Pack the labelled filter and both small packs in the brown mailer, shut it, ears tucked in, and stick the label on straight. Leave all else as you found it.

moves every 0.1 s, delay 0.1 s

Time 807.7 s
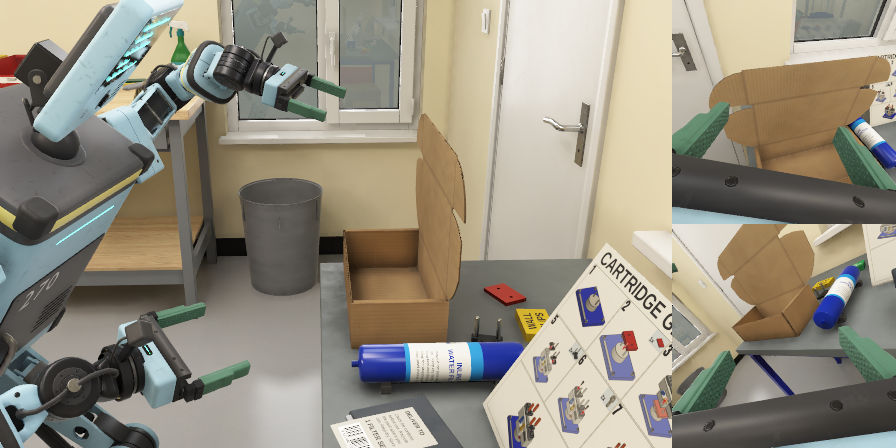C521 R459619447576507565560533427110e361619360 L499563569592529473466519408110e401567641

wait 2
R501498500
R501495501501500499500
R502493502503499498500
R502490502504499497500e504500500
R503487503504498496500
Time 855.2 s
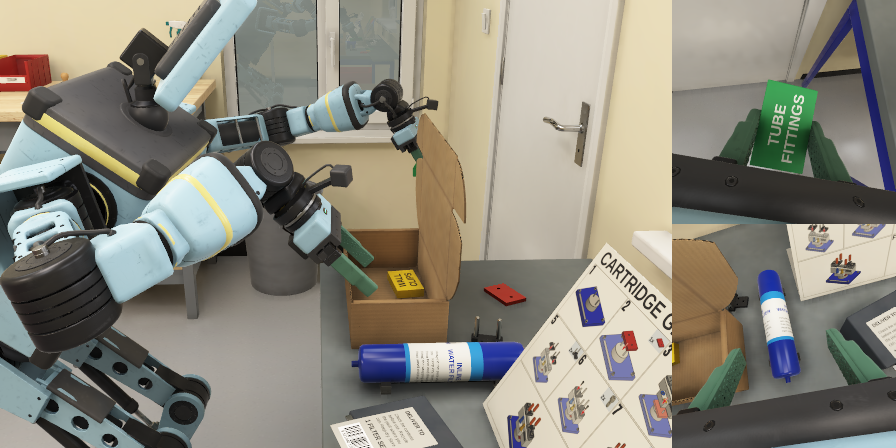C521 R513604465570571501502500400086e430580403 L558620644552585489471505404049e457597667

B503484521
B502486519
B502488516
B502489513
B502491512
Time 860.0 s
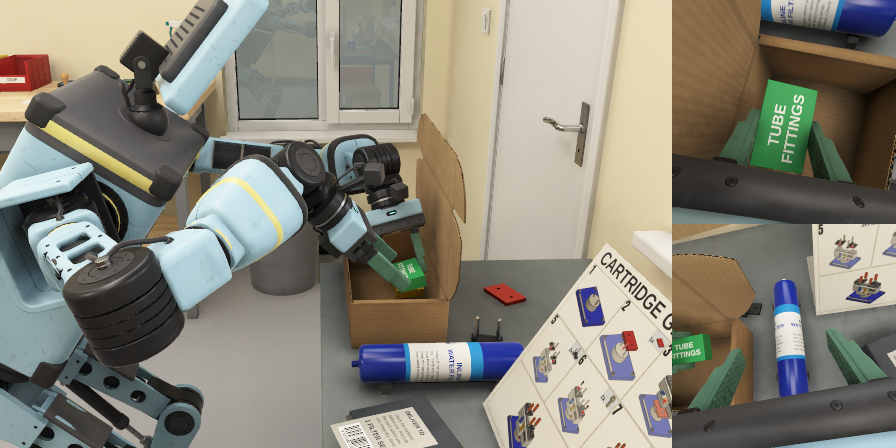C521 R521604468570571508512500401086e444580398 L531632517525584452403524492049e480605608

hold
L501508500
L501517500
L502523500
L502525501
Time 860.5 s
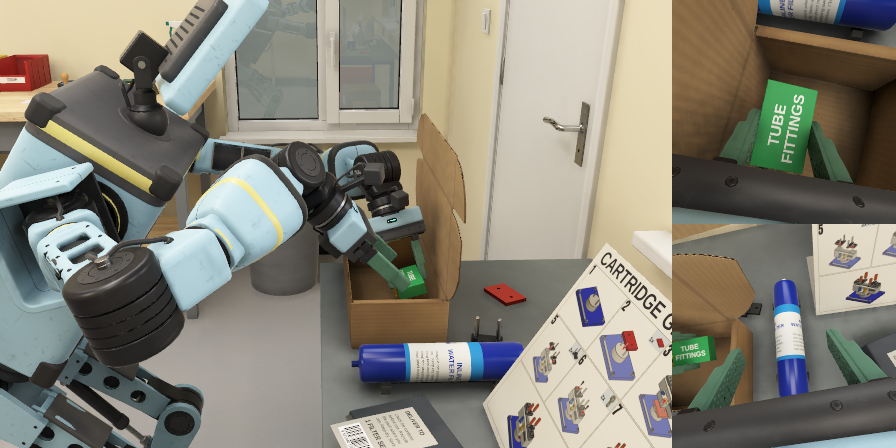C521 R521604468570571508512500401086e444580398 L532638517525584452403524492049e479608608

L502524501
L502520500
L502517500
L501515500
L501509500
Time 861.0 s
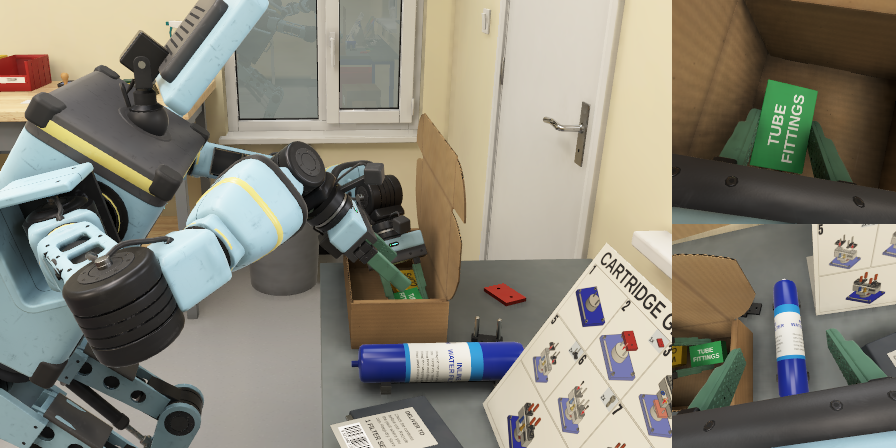C521 R521604468570571508512500401086e444580398 L533648517525584452403524492049e478613608

hold
hold
hold
L500500500500501500514
L500500500500501500511
hold
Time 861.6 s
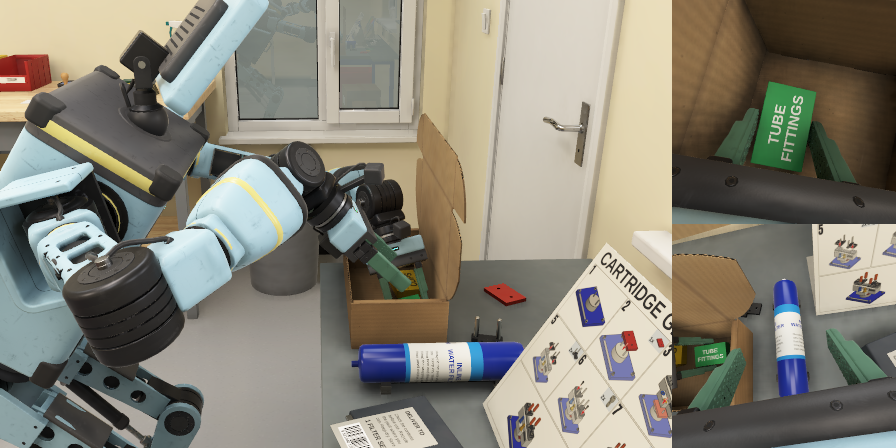C521 R521604468570571508512500401086e444580398 L533649517525584452403524493061e478614608

hold
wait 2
R504507501500501502500 L499490501
R508516502500502504500 L498478502
R513525503499503506500 L498468503
R516531504499504508500 L496461501
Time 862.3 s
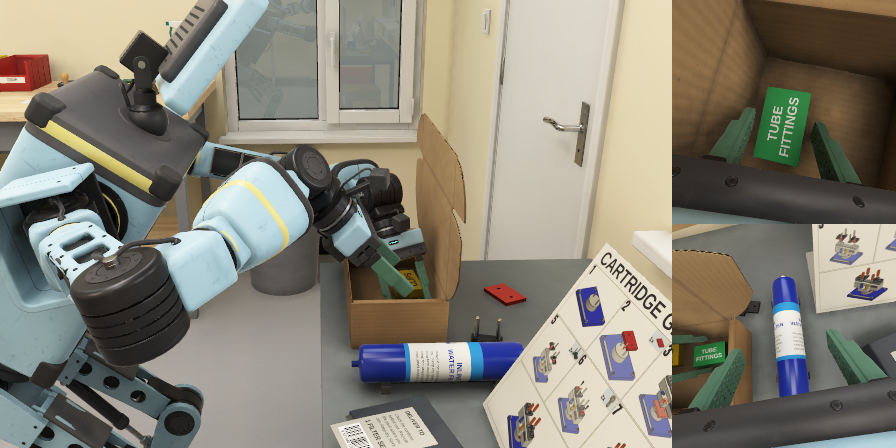C521 R524609468567574507510501400086e448582401 L532643518525584452403524493060e478610609

R517533505499504509500 L494455500
R516531504499504509500e518503513 L492455503
R513524503499503507500 L489465518497500499500
R509516502500502504500 L486478535494499498500
R504508502500501502500 L486485545493499497500
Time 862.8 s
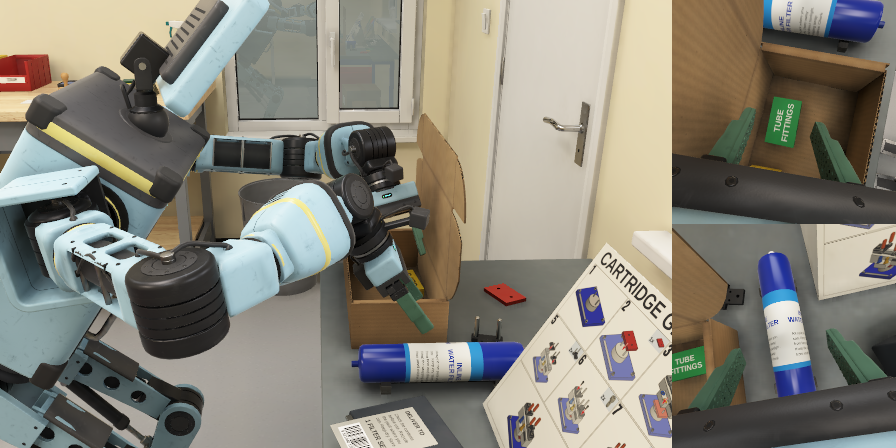C521 R532624470555583502503500400086e457584407 L528622523526582449404525492060e478602618

L485487547493499497500e478505551
L485489546494500497500e475504549
L485489546494500498500
L485489547493500498500
L486487546493500497500
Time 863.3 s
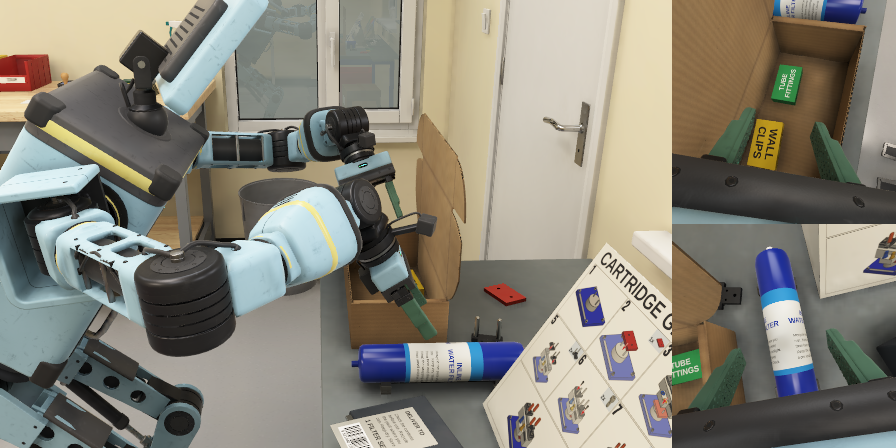C521 R533626470554584501502500400086e457584408 L520615549531574440405529487060e464605645

L486489546493499497500
R500500500 L485488546493499497500
L485488545493500498500
L485488546493500498500
L485488546494500497500
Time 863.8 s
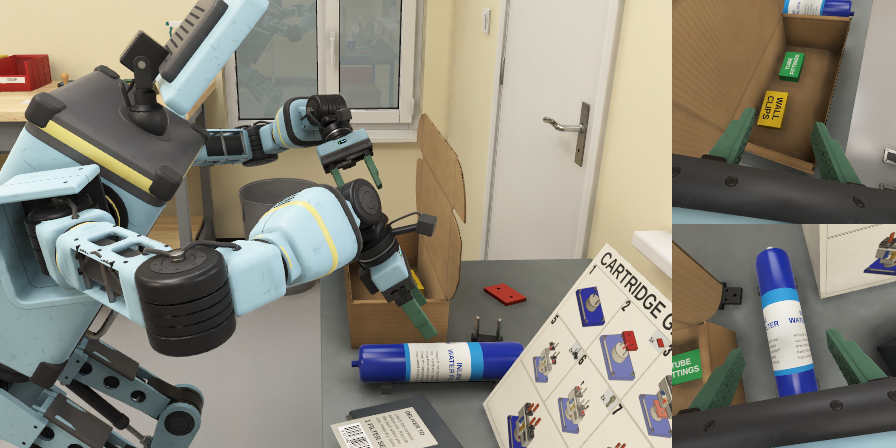C521 R533626471555584501502500400086e457584408 L512608574535563431407532482060e442606665

L486487546494500497500e454488526
L486488544493500497500
L487489541494499498500
L490491533495499498500
L493493523
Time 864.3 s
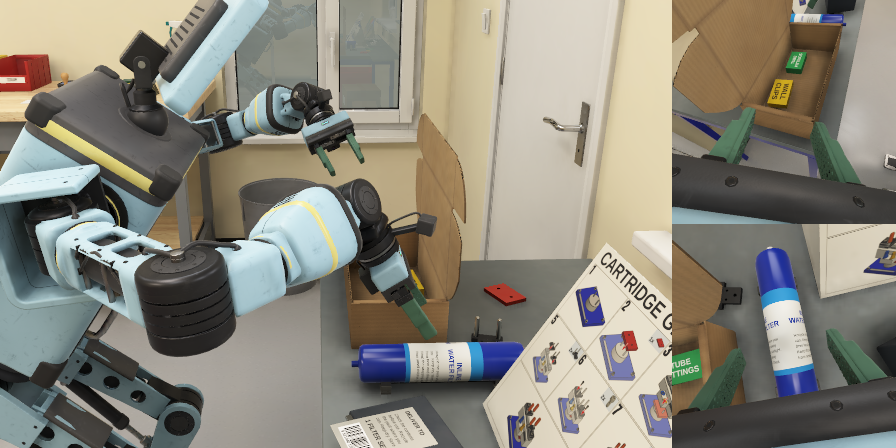C521 R533626471555584501502500400086e457584408 L505601598539553425409535477060e419599676

L497497512498500499500
hold
hold
hold
hold
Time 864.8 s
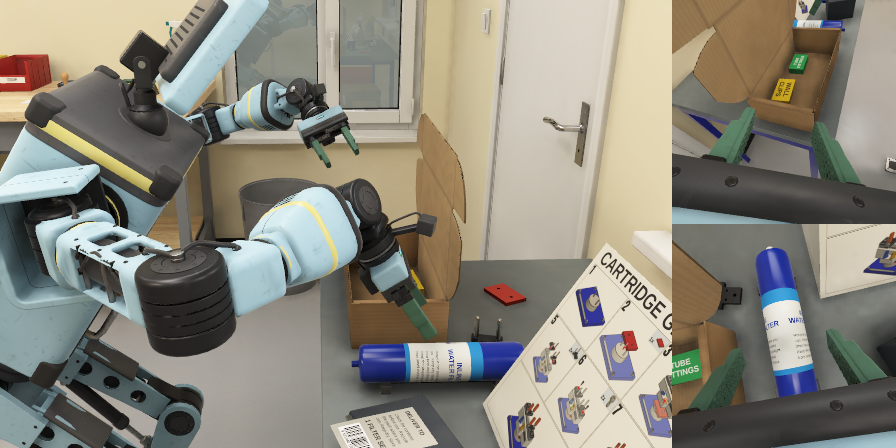C521 R533626470555584501502500400086e457584408 L503600603540550423410535475060e415597677

R503509500
R507519500
R511529500 L500500500
R514534500
R514532500
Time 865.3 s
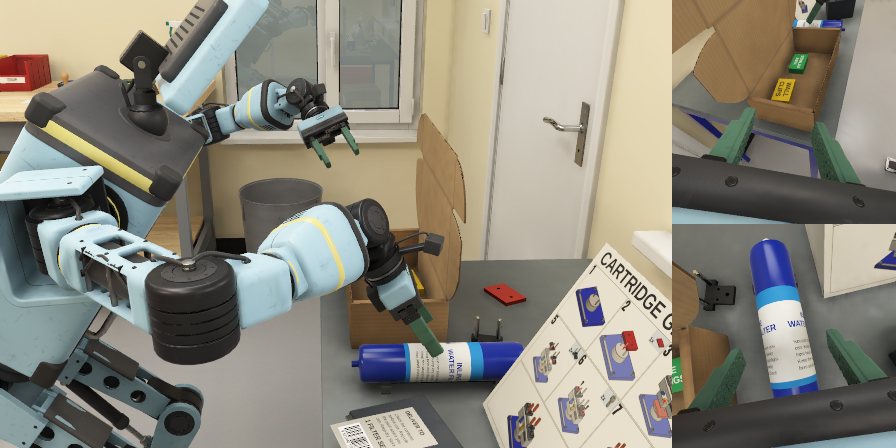C521 R537635471554584501502500400086e459587409 L503600603540550423410535476060e415597677

R513526500
R510522500
R508517500
R505509500
hold
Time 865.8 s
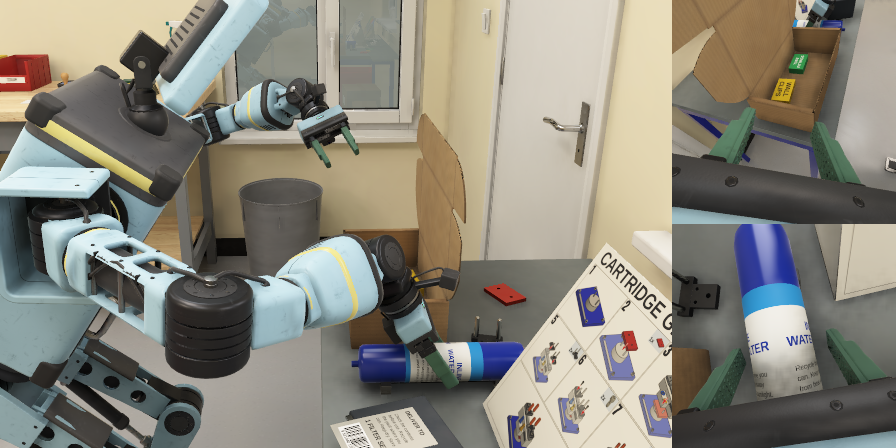C521 R543648470554584501502500400086e462594412 L503600603540550423410535476060e415597677

R500500500
hold
R500500500500500500460
R500500500500500500460
R500500500500500500460
R500500500500500500460
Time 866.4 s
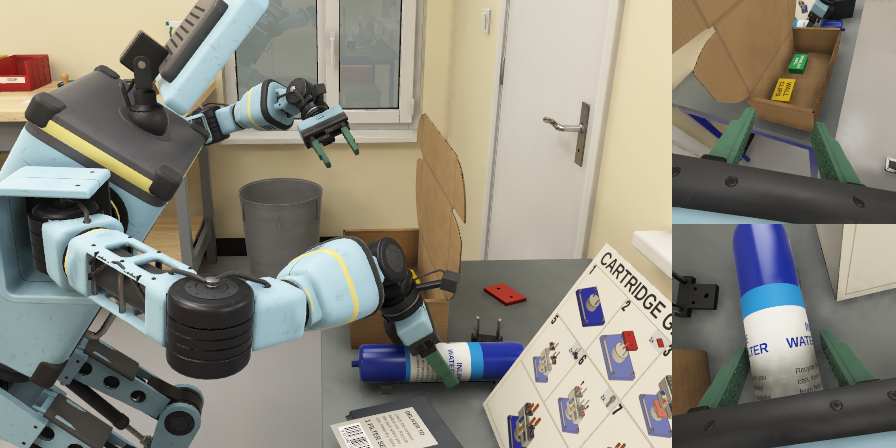C521 R543648471555584502502500400060e462594412 L503600603540550423410535476060e415597677

R500500499500500500490
R500500499500500500490
R500500499500500500490
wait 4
R499489499
R496478497499499500500e497487496
R484473493500494501500
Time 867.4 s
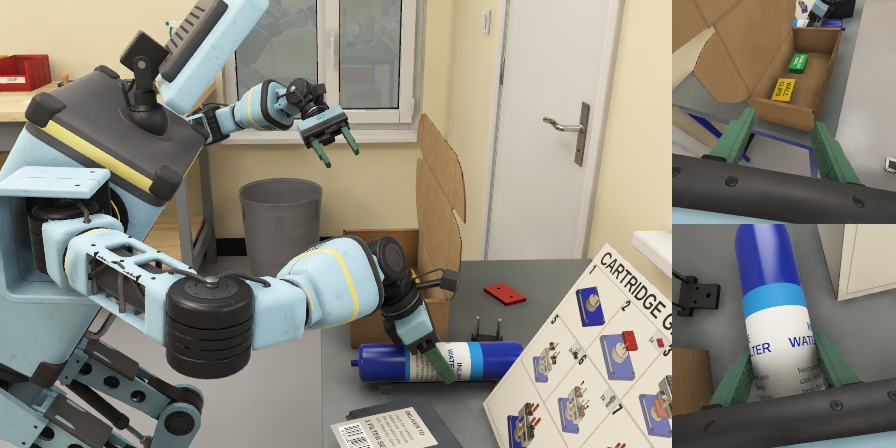C521 R542645470555584502503500400058e462591411 L504600603540550423410535476060e416598677

R469474488501488501500
R460476485502485501500
R457479486502483502500
R460480492502482502500
R463480498502481502500e468494482
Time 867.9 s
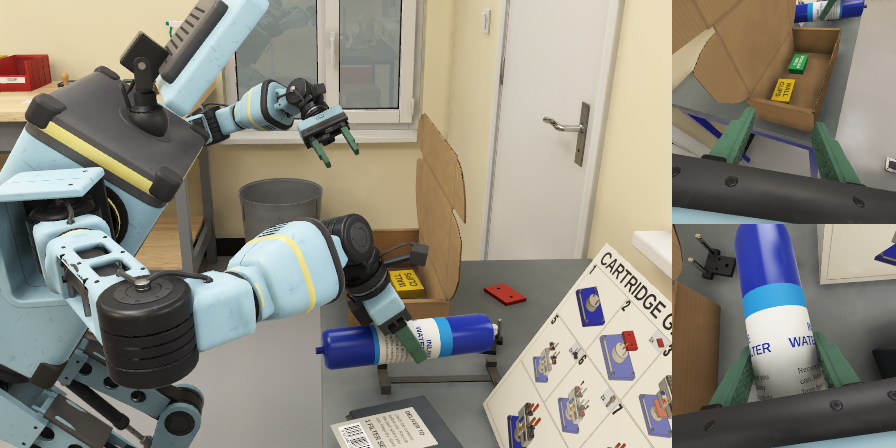C521 R524632464551585516527502404058e443588397 L503600603540550423410535476060e416598677

R469480505502481502500e477493488
R474481511502481502500
R480483519502481502500
R487483526502481502500 L500500500
R493485534502482502500
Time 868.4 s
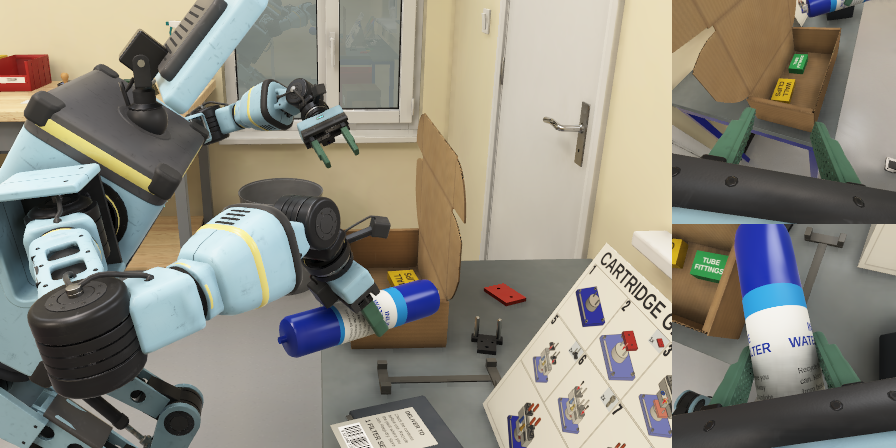C521 R509622470539585535559506420058e438585394 L503600603540550423410535476060e415597677

R498488540502482502500
R503490546501481502500e535492522 Le500501500
R506493549501482502500e538492527
R509495551502482501500e539496532
R511497552502482501500e538500535
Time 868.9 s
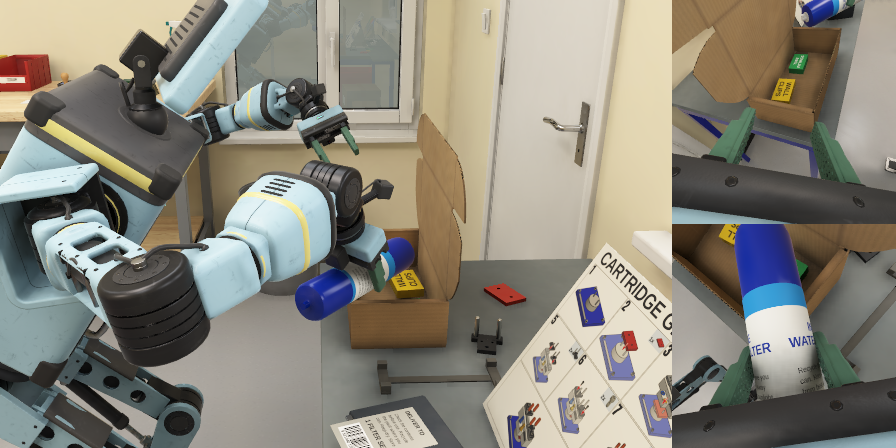C521 R510617491522586547581510442058e453583404 L503600603540550423410535475060e415597677

R511500553502482501500e538500541
R511503551502483501500e534503542
R510505549502483501500e531506544
R508507547502482502500e527507545
R505507542502483501500
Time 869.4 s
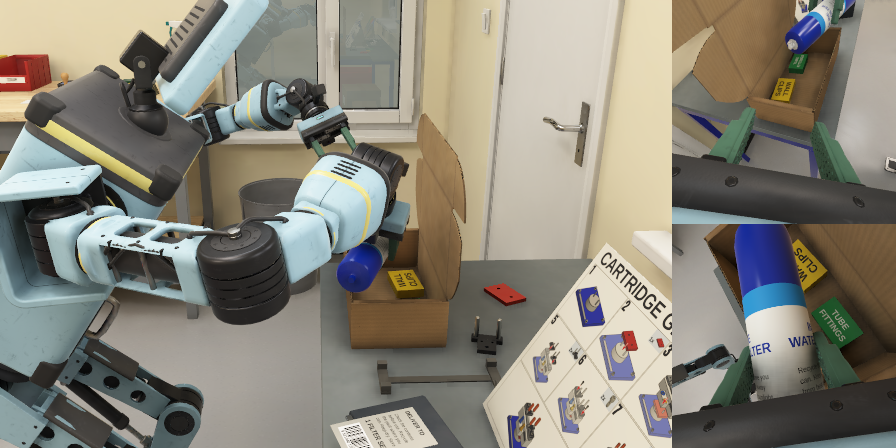C521 R516618519502584554595515474058e473584426 L503600603540550423410535476060e415598677

R503508537502484501500
R502508529501487501500
R502505520501491500500
R501502509501495500500
R500500502
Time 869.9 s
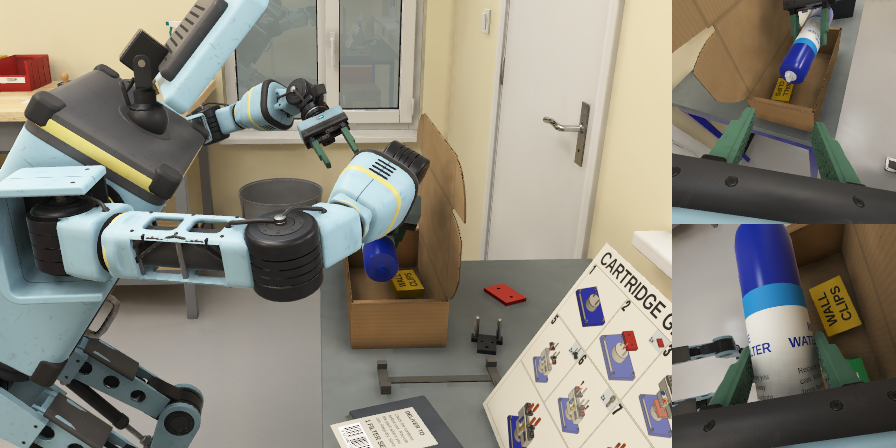C521 R518622538484583554598517502058e482588447 L503600603540550423410535476060e415597677

hold
hold
R500508500
R500518500
R499527500
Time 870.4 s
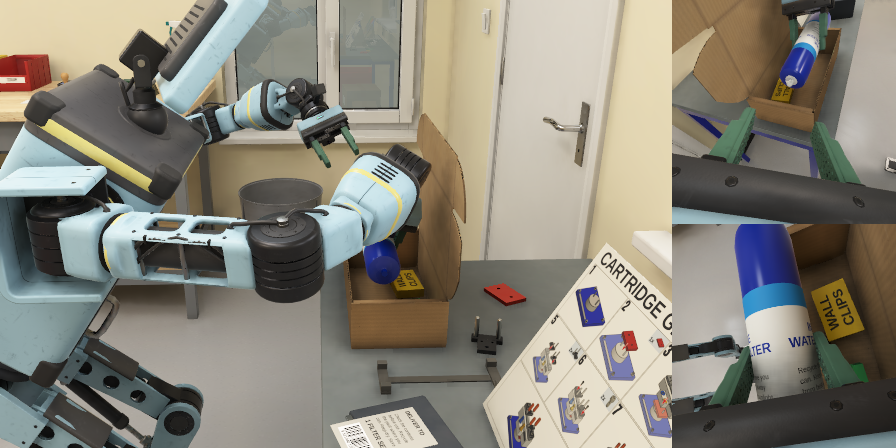C521 R518626538484582554598517503058e482590446 L503600603540550423410535476060e415597677

R498531501
R499531501
R499528501
R500524500
R500520500
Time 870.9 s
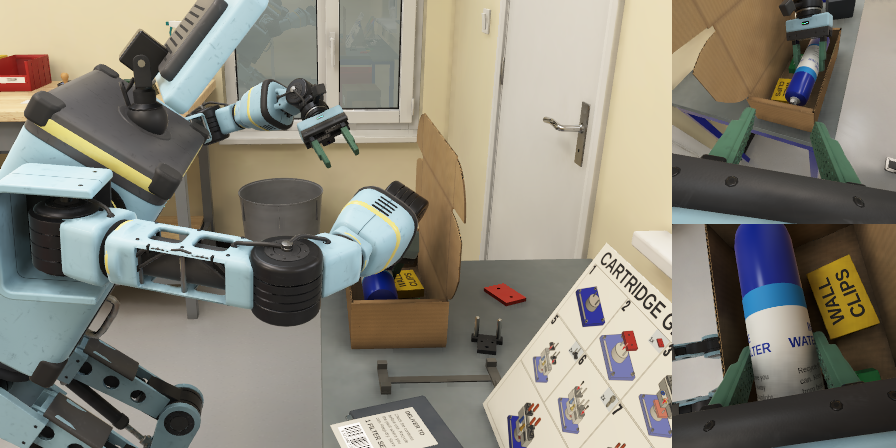C521 R517641539484582554598517503058e482597446 L503600603540550423410535476060e415597677

R500518500
R499516500
R500508499
R500502500
R500499500
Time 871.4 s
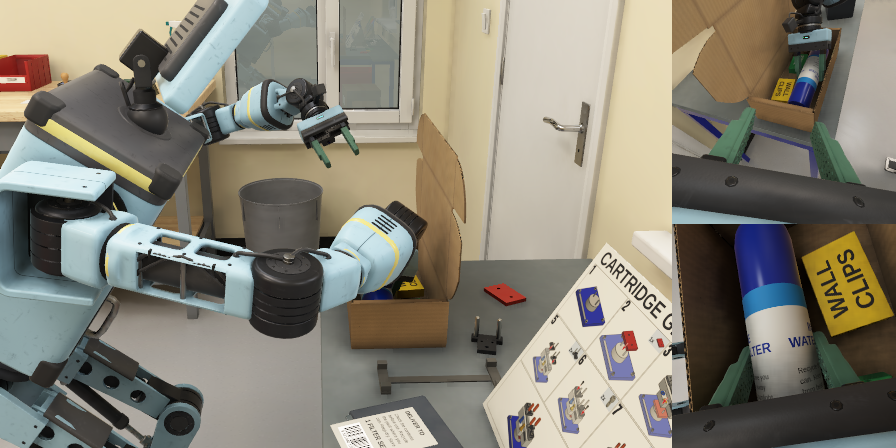C521 R517648539484582554598517503058e481602446 L503600603540550423410535476060e415597677

Re501496500
hold
hold
R500500500500500500514
R500500500500500500509
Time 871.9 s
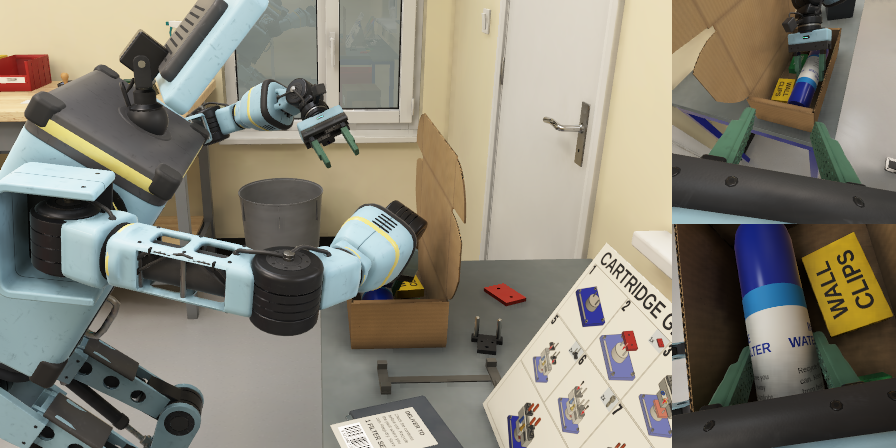C521 R517648539484582554598517503058e481601446 L503600603540550423410535476060e415597677

hold
hold
hold
hold
hold
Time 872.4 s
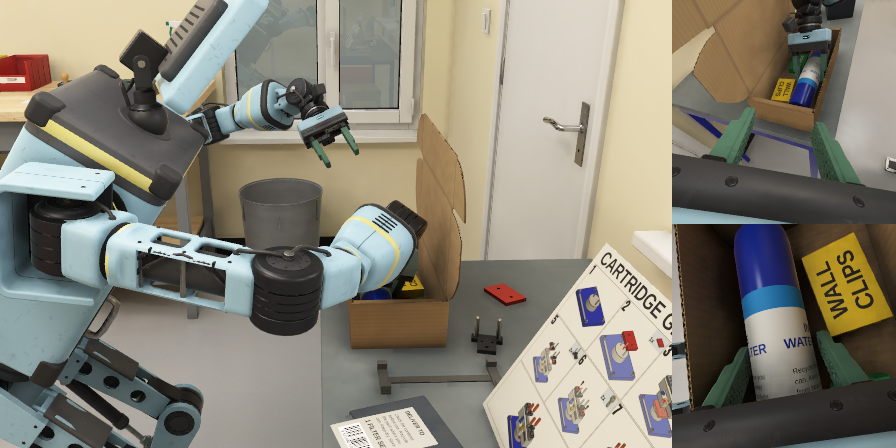C521 R517648539484582554598517503067e481601446 L503600603540550423410535476060e415597677

R500490500 L510500500498502503500
R500478500 L522499499496504505500
R501466500 L534499498494507507500
R501458499 L541499498492508509500
R501455494501500500500 L544498497492508510500
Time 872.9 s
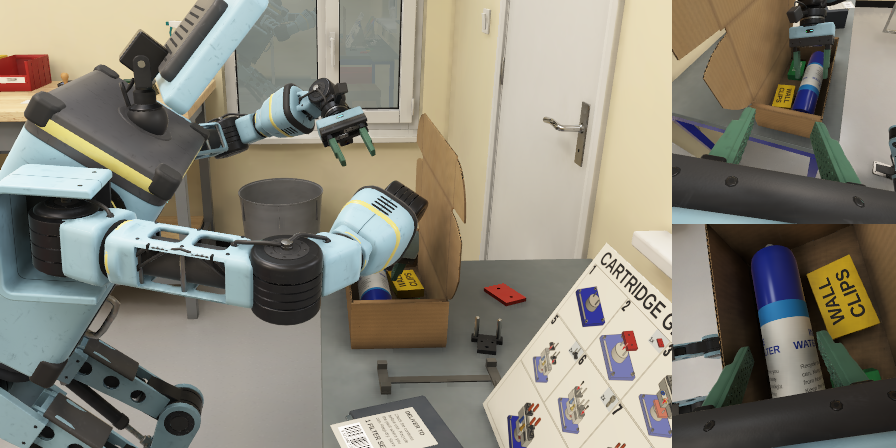C521 R517634539484582554598517503067e482594446 L517600602527546416404523482060e435606669

R502458488502500500500 L543498497492508510500
R504468479504500499500 L540498497492508509500
R505480471506501499500 L536498498493507508500
R506487467507501499500 L532498498494505507500
R507488461508500498500e485503467 L527498498495504506500
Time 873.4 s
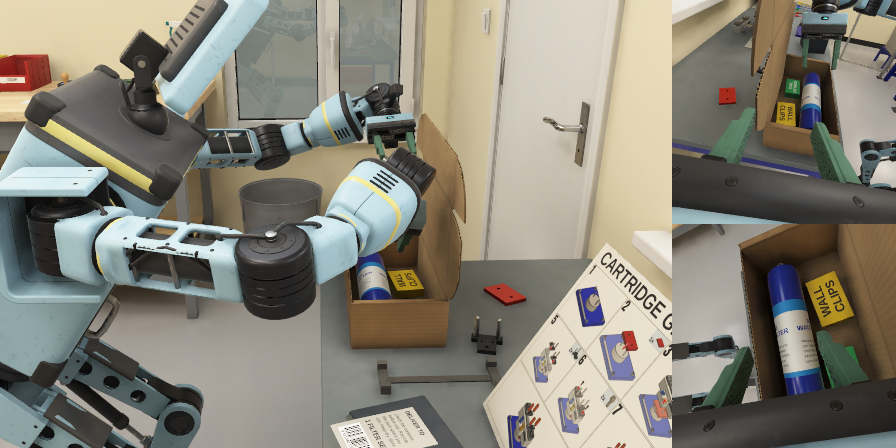C521 R519619528486579560599516503067e479590438 L536599601508538408400506493060e457606653

R508488456509500498500e482503465 L522499499497504504500
R509487453510501498500 L513499500498502502500
R509487453510501498500 L504499500
R509487453510501498500
R509487454509501498500
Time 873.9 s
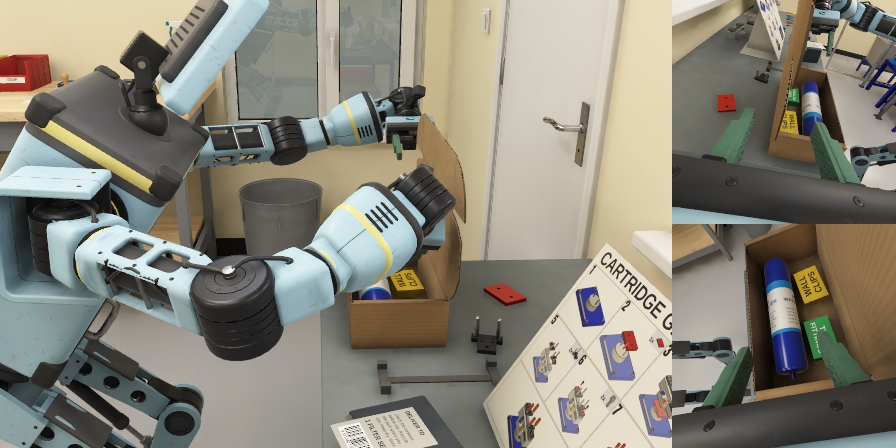C521 R524611501491566575599510504067e467594418 L544598600502534406400500498060e468598640

R511487454509501498500
R513486455510500498500
R517485456511500498500
R522484460511501498500
R530485474512502497500
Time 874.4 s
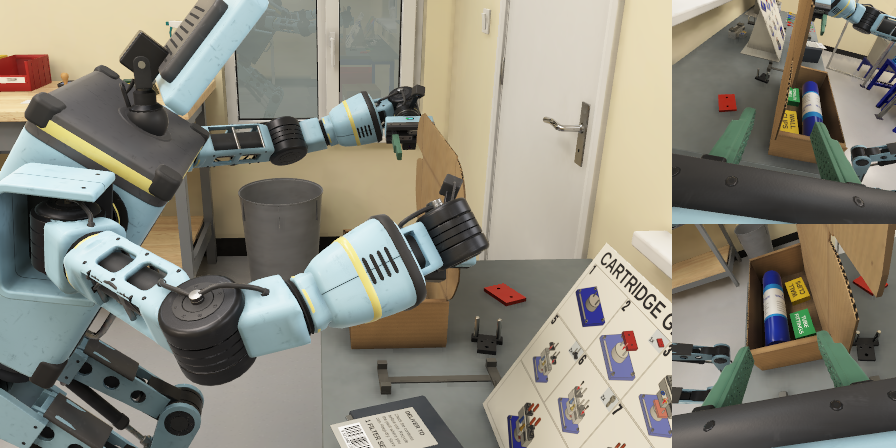C521 R531604478494552585600505504067e462596412 L544598600502534406400501498060e468599640

R536487489512501497500
R534490499510501498500
R527493503508501498500
R515496503505501499500
R506498502
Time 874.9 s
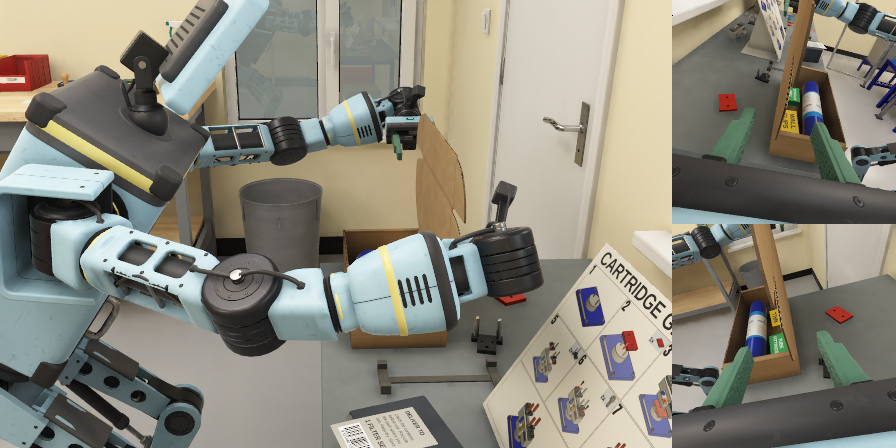C521 R547598473497534594600500503067e473594426 L544598600502534406400500498060e468599640

hold
hold
R500503506500500500460 L500503493500500500465
R499506514500500500460 L500506485
R498508520500500500464e499505497 L501509480
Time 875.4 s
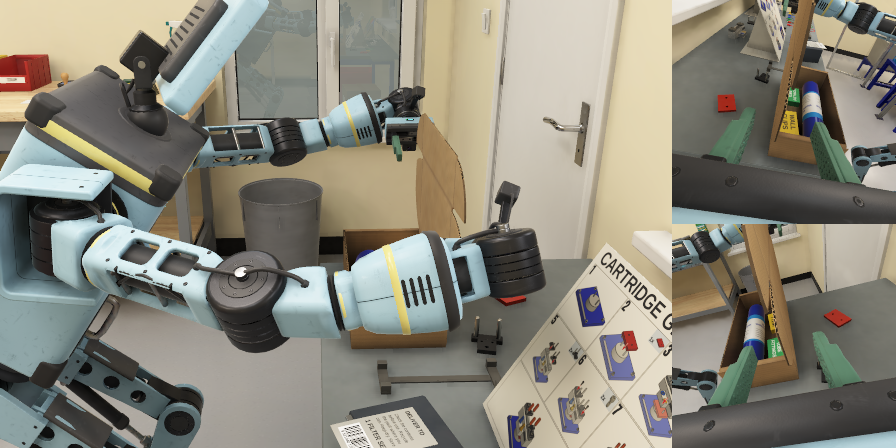C521 R547600476498534594600500503045e473595426 L544600597502534406400500498046e468601640

R498508523 L501510477
R498509525 L501511475
R498509524 L501511476
R499507520 L501509480
R499505515500499500500 L500507485
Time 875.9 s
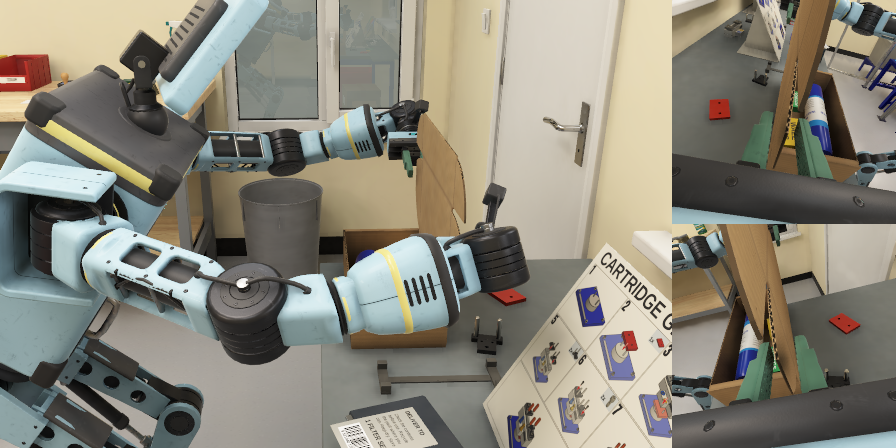C521 R547604488498534594600500502024e473598426 L544605585502534406400501498025e468605639

R499503508 L500504492
hold
hold
hold
R499500500500504500486 L499500500500497501486
R498500500500508500500 L498500500500492501500
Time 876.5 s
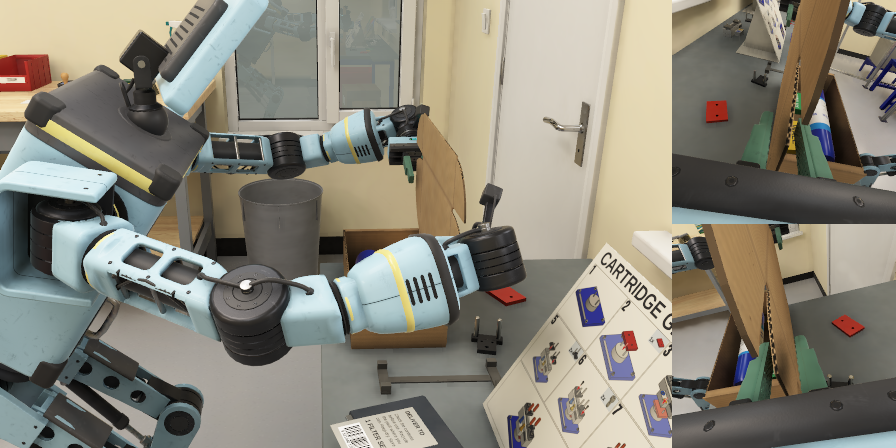C521 R546605491498534594600500502024e472600425 L544606582503534406400500497025e467608639

R496500500500512500500 L496500500500487500500e481509525
R495500501500516500500 L495499499500484500500
R495500501500518500500 L494500499500483500500
R495500500500518500500 L495500499500483500500
R495500501500518500500 L495500498500482500500
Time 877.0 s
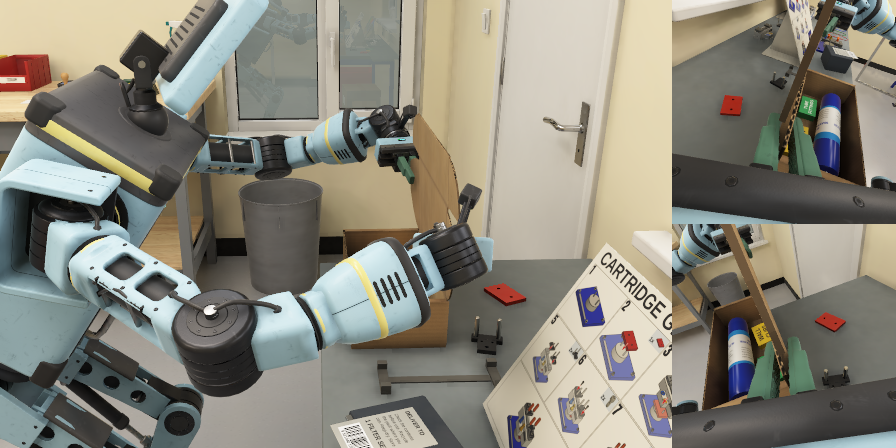C521 R544605491520535592598500478010e463602414 L542606582525534409404500474011e457612650

R495500501500518500500 L495500497500482500500
R494500502500518500500 L495500497500482500500
R495500503500518500500e486481486 L495500497500482500500
R496500503500516500500 L495500496500484500500
R496500503500515500500 L496500496500485500500
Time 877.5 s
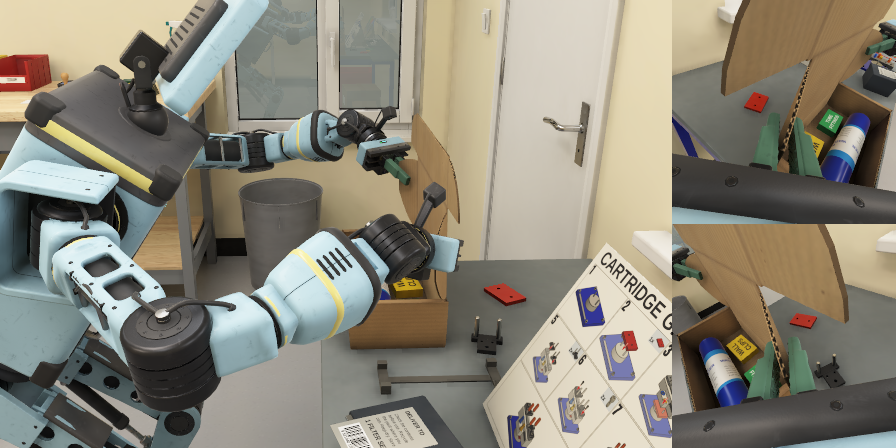C521 R542605492550535579585500447010e452597403 L539606581554535423418500443011e446611661

R496501503500514500500 L497500497500486500500
R497500504499513500500 L498500497500487500500
R497500504499512500500 L498500497500487500500
R498501504500514500500 L498501496500486500500
R498501504500517500500 L498501495500484500500
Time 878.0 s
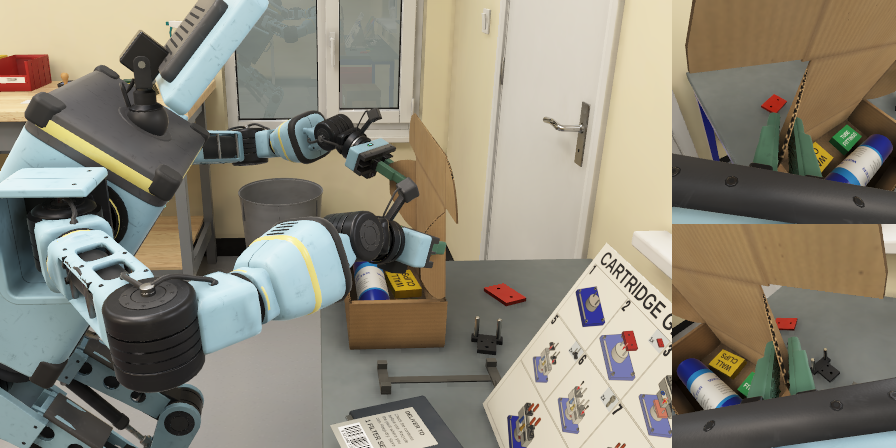C521 R539605494570534563567500426010e450591401 L537606579573534441437500422011e443609663

R499500505500519500500 L499500495500482501500e512511488
R500500504500519500500 L500500496500481501500e515510486
R500500505500519500500 L500500496500480500500e518511482
R499500505499519500500 L500501495500481500500
R499500505499519500500 L500501495501481500500
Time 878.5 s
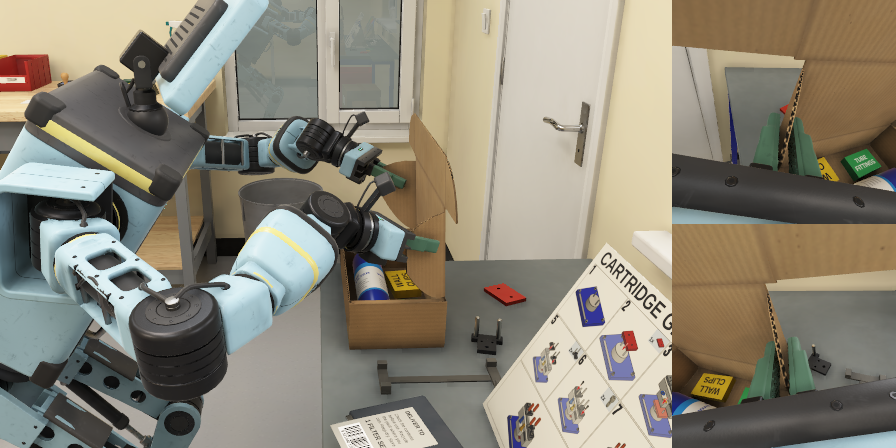C521 R538605496587534537539500408010e458597408 L536606576588534468466500406011e451615655

R500500504500519500500 L500501496501481501500
R500500504500519500500 L500501495500481501500e525496476
R500500505499519500500 L500501493500481501500e527471482
R501500505499519501500 L501500495500482500500e526456485
R501500505499519501500 L501499497501482500500e525460479
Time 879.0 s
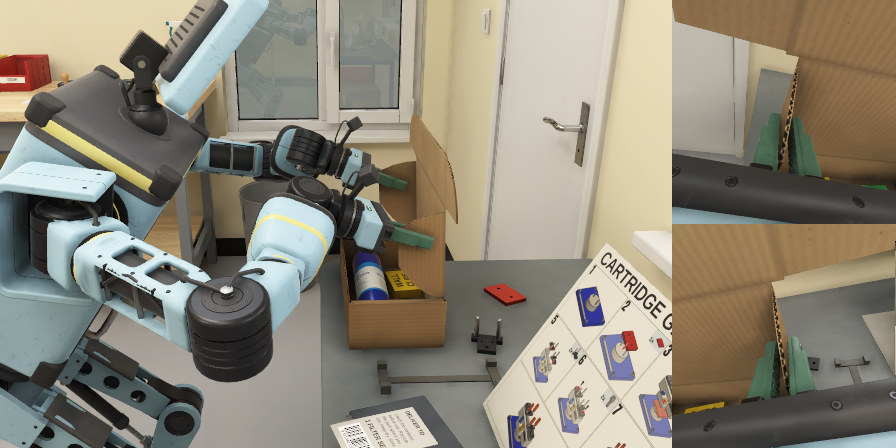C521 R537605499594534506506500400010e471599423 L535606573594534499499499400011e464607644

R501500504499516500500 L501500497501484501500e521474477
R500500503499512500500 L501500497500488501500
R500500502500508501500 L500500498500492500500e509493487
hold
R500501500499499501500 L500500500500501501500
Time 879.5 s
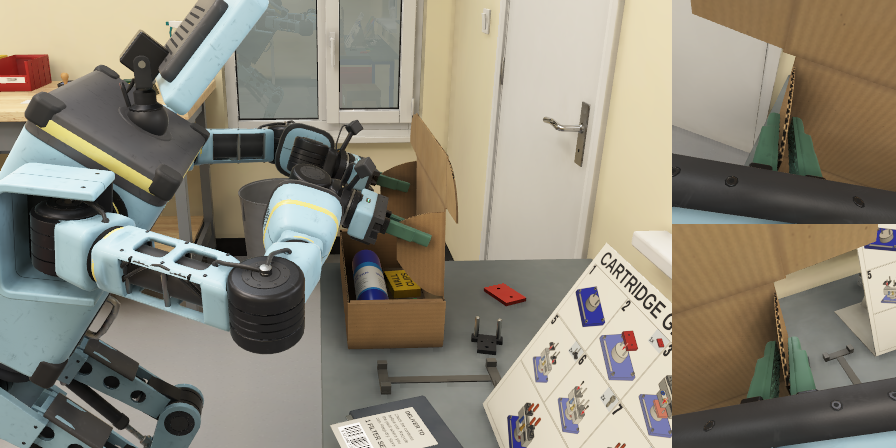C521 R537605501593534485484501401010e477599433 L536606572592533520521500402011e471599636

R500501499499495500500 L500500501500505501500e495495509
R500501497500491500500 L500500503500510500500
R500501496500487501500 L500500504500514500500
R500501495500484501500 L500500505500516500500
R501500494500482500500 L500500505500517500500e477497528
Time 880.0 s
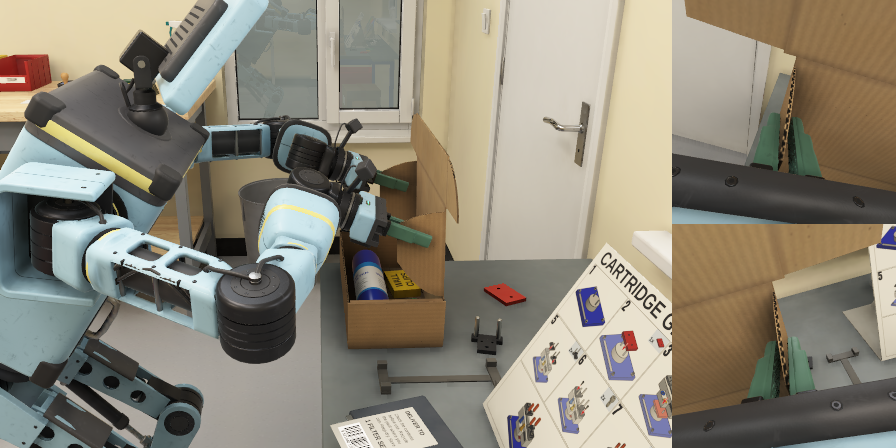C521 R537605500594534497497500400010e473599426 L535606573594534507508500400011e466598644

R501500494500482500500 L501501505500517500500e475498529
R501500495500483500500 L501500505500518500500e475502525
R502501495500483500500 L501500506500518500500
R502501495500482500500 L501499506500518500500
R502500495500482500500 L501500505500518500500
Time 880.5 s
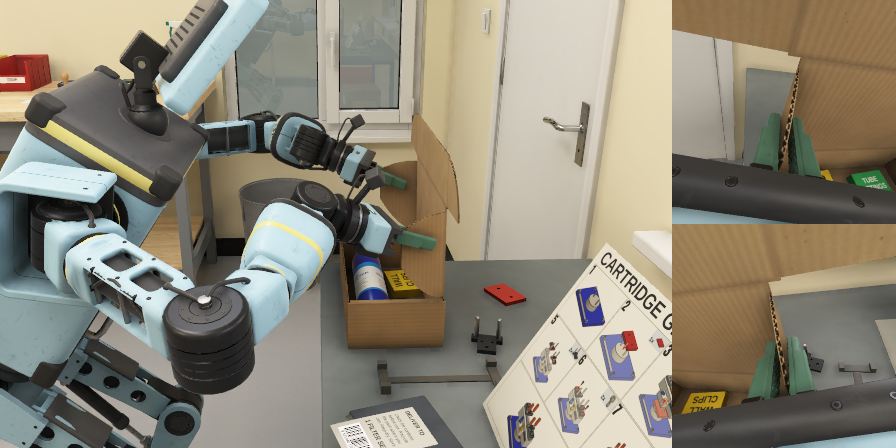C521 R538605497589534531533500406010e458598408 L536606576590534473472500404011e451597660

R502499495500482500500 L502500505500518500500
R502499495501482500500e484488486 L502500504500517500500
R503500495501483501500 L502500504500517500500
R503499496500486500500 L502500504500515500500
R502500498500490500500 L502499503500511500500e494487504
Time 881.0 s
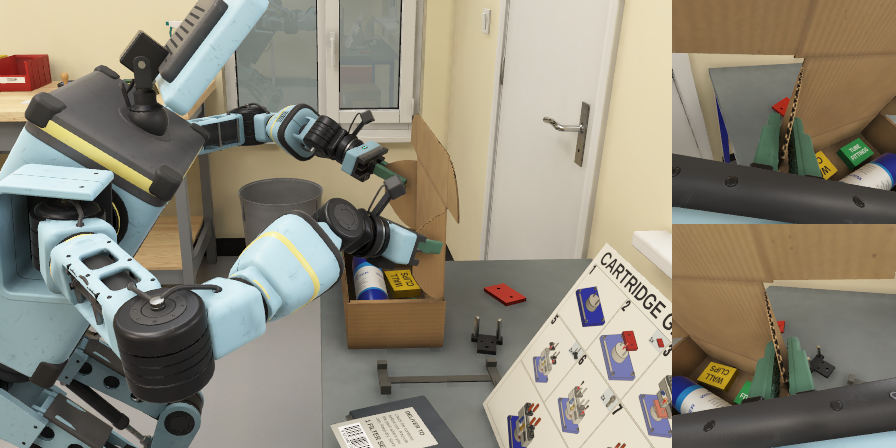C521 R539605494574535558562500421010e451593402 L537606578577534446442500418011e443593666

R501500498500494500500 L502499502500506500500
R501499498500497500500 L501499501
L500501500500501500500
hold
hold
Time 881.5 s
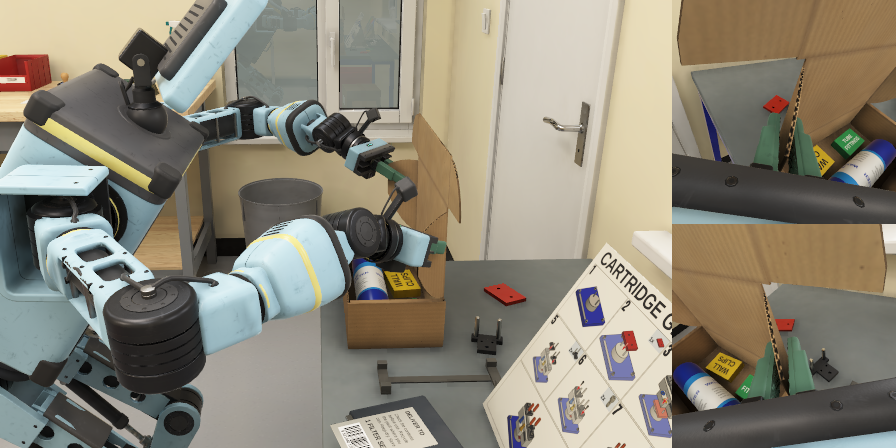C521 R540605493569534564568500427010e450591401 L537606579572534440436500423011e442590666

hold
R495497495500499500540 L495498505500500500540
R490494488500498500540 L489495511500502500540
R485490480500495500540 L483491518500505500540
R482488475501492500540e474501484 L480489523500507500540
